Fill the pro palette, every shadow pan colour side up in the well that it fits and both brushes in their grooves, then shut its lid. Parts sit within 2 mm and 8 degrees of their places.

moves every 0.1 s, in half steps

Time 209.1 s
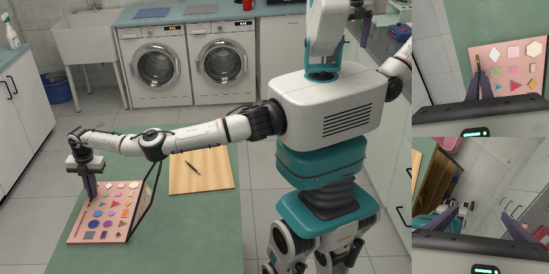C533 R631644605500600500593500538128e692597565 L378736520492600502600508495007e453662491

hold
L498500500500500502500
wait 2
L500500500
hold
L500500500500500500514
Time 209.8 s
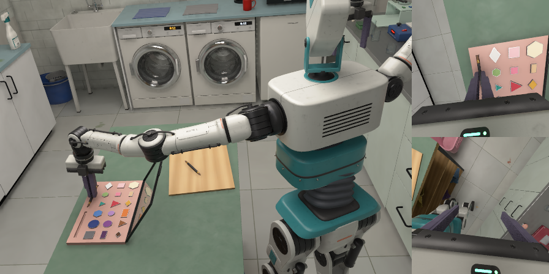C533 R631644605500600500593500538128e692597565 L378736520491600502600509495007e453662490

hold
hold
hold
hold
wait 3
L502492500500500500504
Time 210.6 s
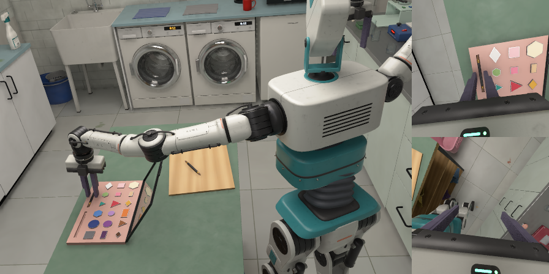C533 R631644605500600500593500538128e692597565 L378736520491600502599509495021e453662490

L508482504
L525472513498498498500
L545468526496494498500
L566470537496490498500
L580474544494488496500
